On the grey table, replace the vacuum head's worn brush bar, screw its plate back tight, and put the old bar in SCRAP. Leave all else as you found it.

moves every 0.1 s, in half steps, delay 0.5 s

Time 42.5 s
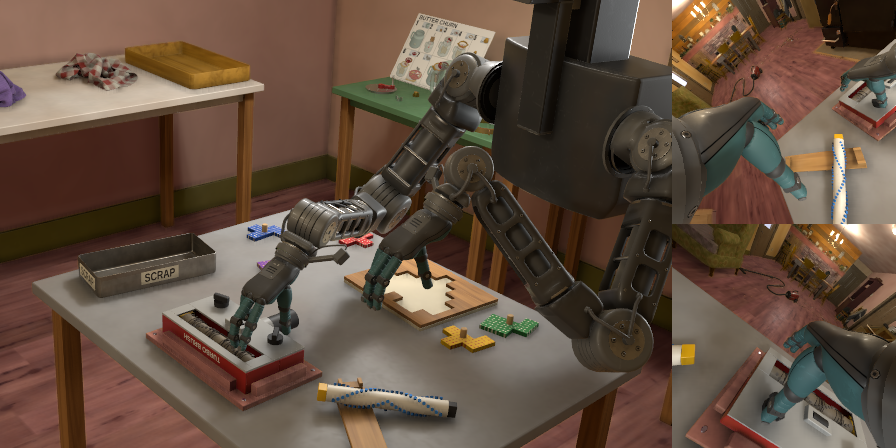C523 R479714617490599490433486427096t515488623i523606624m506606625r490540566e536689721 L536673585500600500584500554096t515512623i521394624m504394625r487393622e621683572

R502498457t496508503
R520498460t498509503
R535500472
R542500489498500501500t503505502
R542502508t505501501
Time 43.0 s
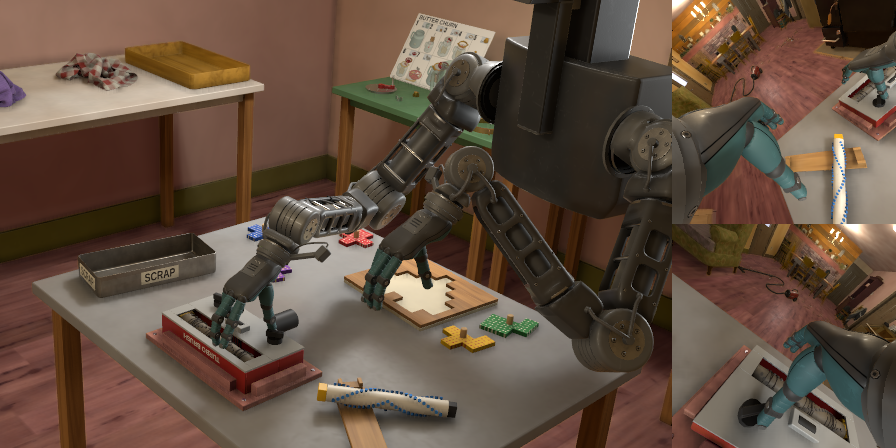C523 R471714616491599490433487427096t517482621i523606624m506606625r490540566e532687716 L536673585500600499584500554096t515512623i521394624m504394625r487393622e621683572

R535502523t505498500
R519502535t504495499
R502502543t503493498
R486500539t501492497
R470500532t498492497
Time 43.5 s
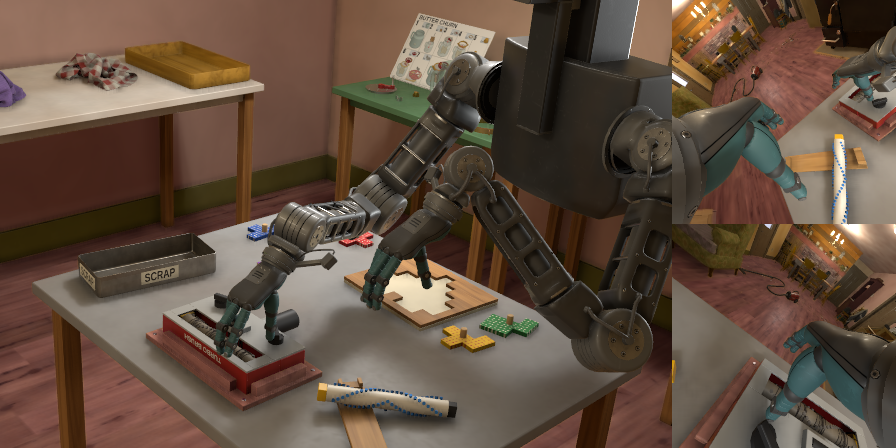C523 R477714610490599489433486427096t512494625i523606624m506606625r490540566e535688714 L536673585500600499584500554096t515512623i521394624m504394625r487393622e621683572

R460500515t496491497
R456498500t495493498
R461496481t494496499
R471496466t494501500
R487498459t494505502
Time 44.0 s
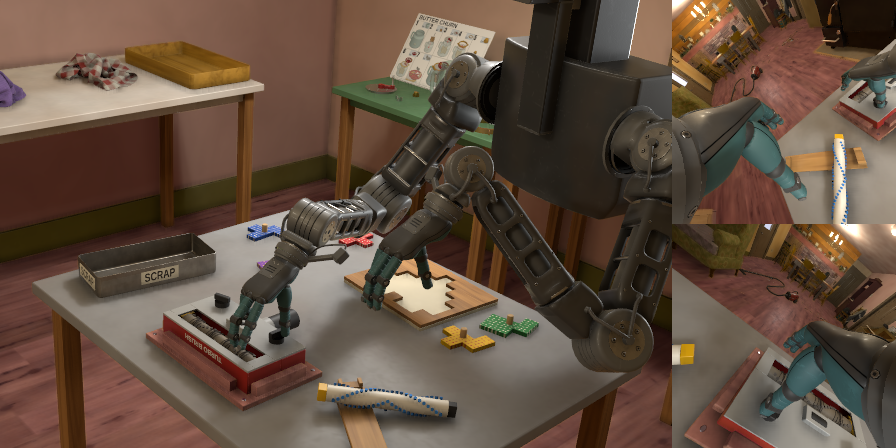C523 R479714617490599489433485427096t521492624i523606624m506606625r490540566e536689721 L536673585500600500584500554096t515512623i521394624m504394625r487393622e621683572

R505496457t494510503
R523498465t497513505
R536498474t502514505
R543500493t506511505
R543500509t509506503
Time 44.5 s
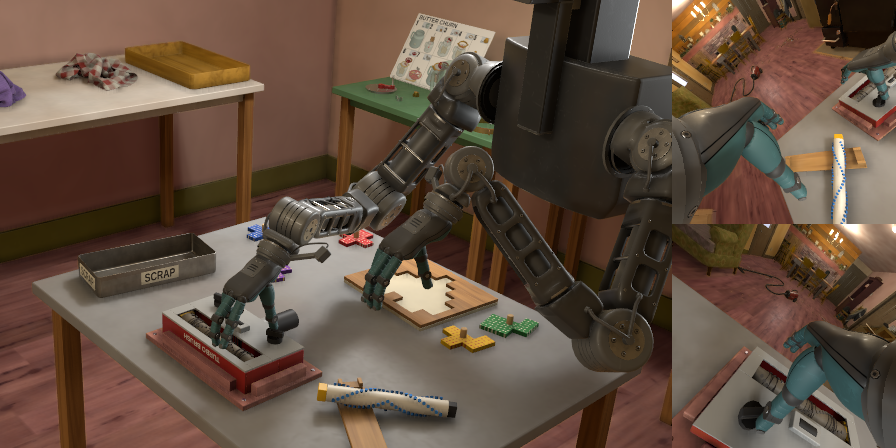C523 R471714615491599490433486427096t516476618i523606624m506606625r490540566e533687716 L536673585500600499584500554096t515512623i521394624m504394625r487393622e621683572

R532502527t509500501 L503500501
R515500537t507496499
R494500541t505492498
R479502538t501489498
R466500525t498489497
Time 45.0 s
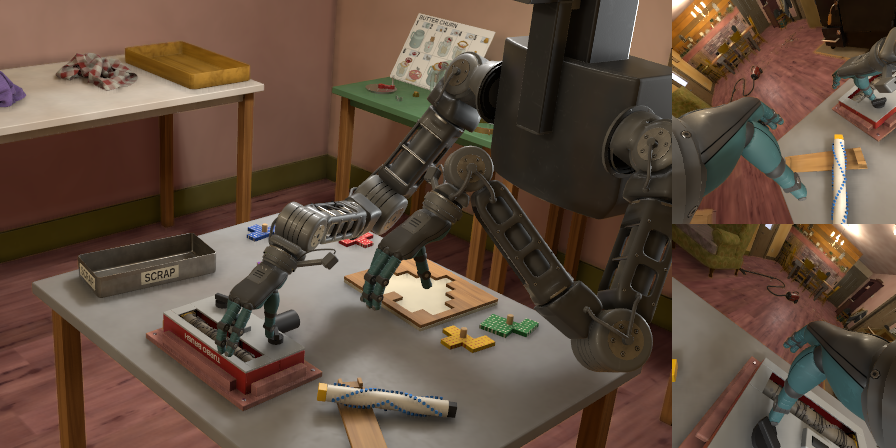C523 R477714610490599490434486427096t509495624i523606624m506606625r490540566e536689715 L536673585500600499584500554096t515512623i521394624m504394625r487393622e621683572

R458500511t494490497
R456500493t491492497
R461498477t489496499
R474496464t488502500
R491496457t491505501
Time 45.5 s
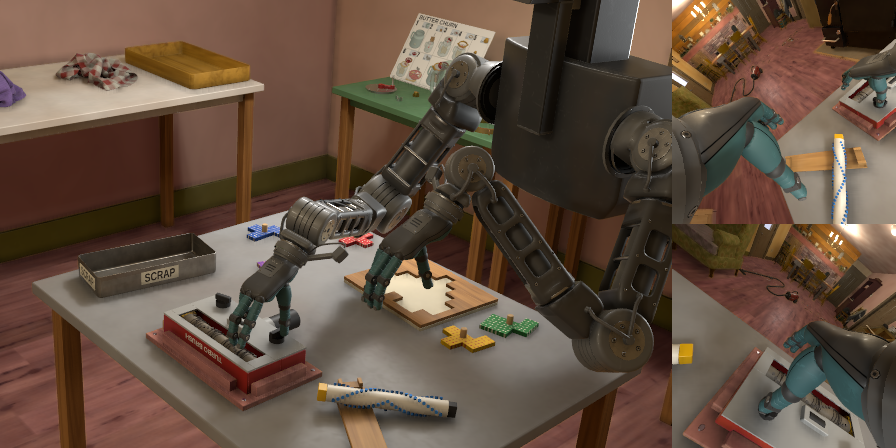C523 R478714618490599489433485427096t523494624i523606624m506606625r490540566e536689721 L536673585500600499584500554096t515512623i521394624m504394625r487393622e621683572

R513496460t494507502
R530496468t498507502
R539498484t502508503
R541498499t507507503
R540500516t512504503e512510528
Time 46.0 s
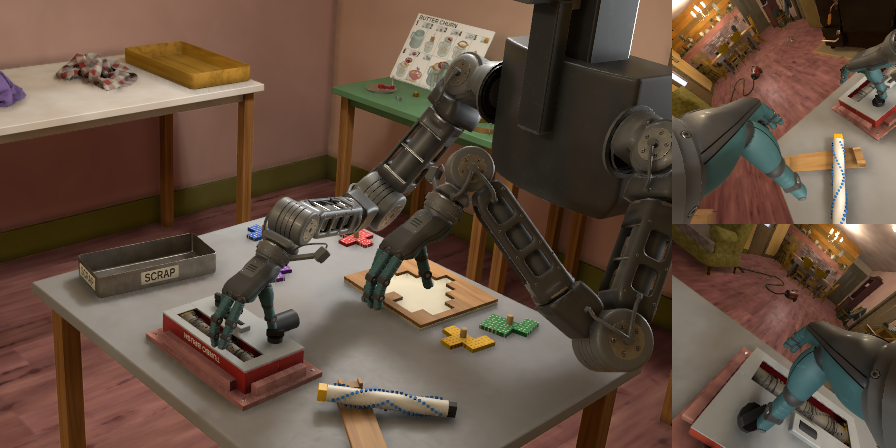C523 R471714614491599490433486427096t513481620i523606624m506606625r490540566e533687715 L536673585500600499584500554096t515512623i521394624m504394625r487393622e621683572

R530502531t513499501
R509502539t509496500
R491502540t506492498
R478500529t501491498
R472500519t497492497
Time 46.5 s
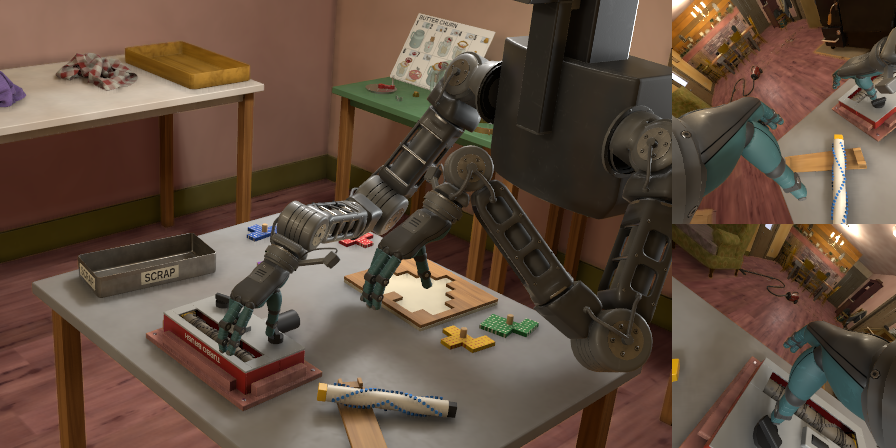C523 R478713610490599490434486426096t507495623i523606624m506606625r490540566e535689715 L536673585500600499584500554096t515512623i521394624m504394625r487393622e621683572

R472500507
R476500503t493497499
R485494498t495502500
R495488496t498501501
R500480496t499499501
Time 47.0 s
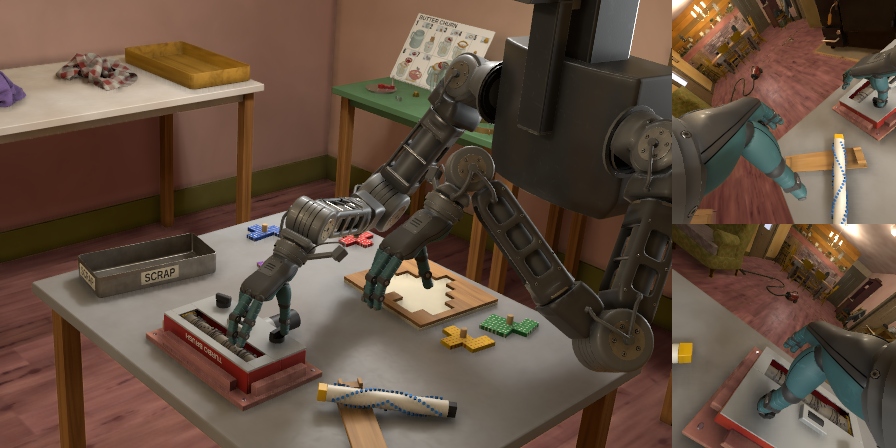C523 R478713618490599489433486427096t524494624i523606624m506606625r490540566e535689722 L536673585500600499584500554096t515512623i521394624m504394625r487393622e621683572

R501476497
R500482500t498499500
hold
hold
R500500500
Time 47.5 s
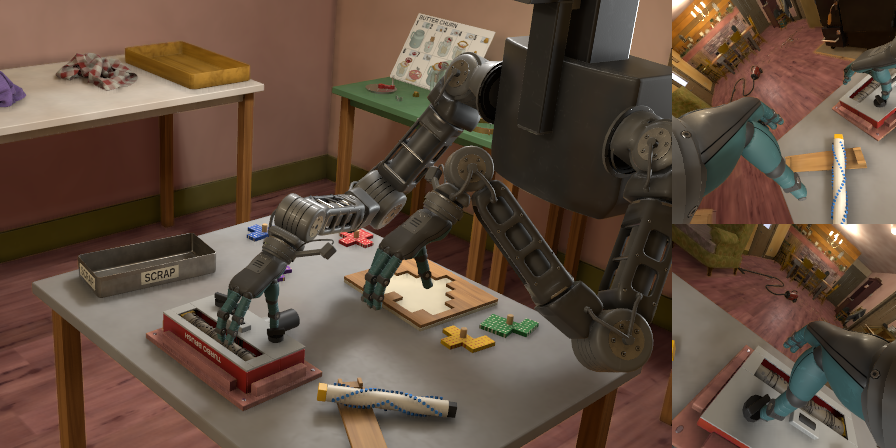C523 R474712618490599489433486427096t517489623i523606624m506606625r490540566e533687721 L536673585500600499584500554096t515512623i521394624m504394625r487393622e621683572

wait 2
R510498506503496498500t500502501i500497501m500498500
R522496513506490494500t500512501i500485501m500488500
R534496522511484491500t500511501
R542496528513480487500t500513500i501489500m500488500
R540494525514480489500t500512500i501490500m500488500
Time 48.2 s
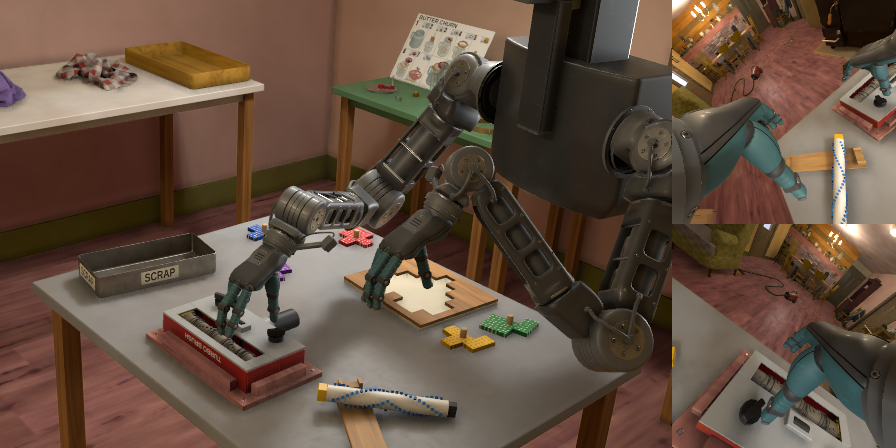C523 R474709618490599489433486427096t515488623i523606624m506606625r490540566e533687721 L536673585500600499584500554096t515512623i521394624m504394625r487393622e621683572

R529496518511486491500t500513500i500488500m500488500
R514498508t500514500i500489500m500488500
R505498501501498497500t500512500i500488500m500488500
Rt500510500i500488500m500488500
R500500500t500509500i500487500m500488500
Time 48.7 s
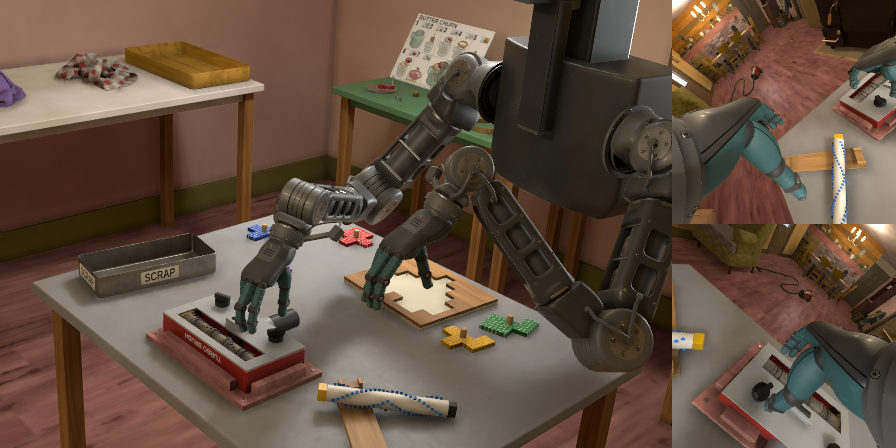C523 R482708624498600498443497418070t515504624i524588626m506590625r490540566e531686725 L536673585500600500584500554096t515512623i521394624m504394625r487393622e621683572

Rt500509500i500494500m500489500
Rt500508500i500496500m500495500
Rt500503500m500496500
Ri500498500
R500500500500496500500t500509497i499494498m500494498r500500499
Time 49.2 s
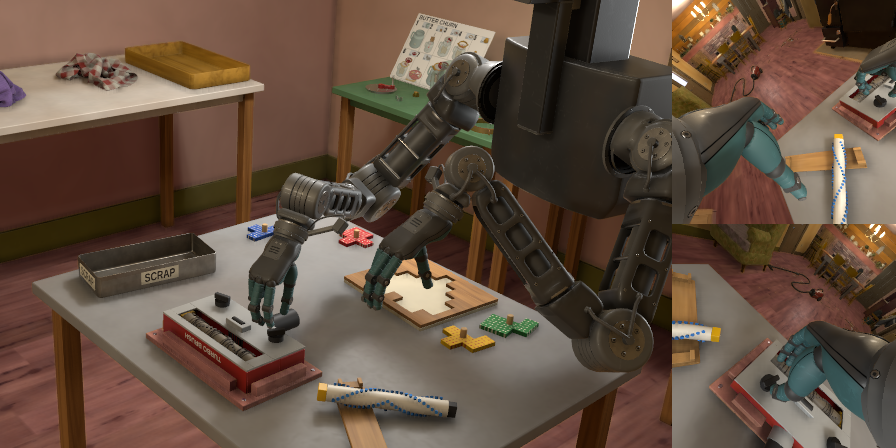C523 R484708625500600500445500416033t515522624i524568626m506571626r490540566e531685725 L536673585500600499584500554096t515512623i521394624m504394625r487393622e621683572

R500500500500492500500t500502500i500499500m501500500r500500501
R500500500500484500500i500501500m500501500r500500501
R500500500500476500500
R500500500500468500500
R500500500500464500500r500500499
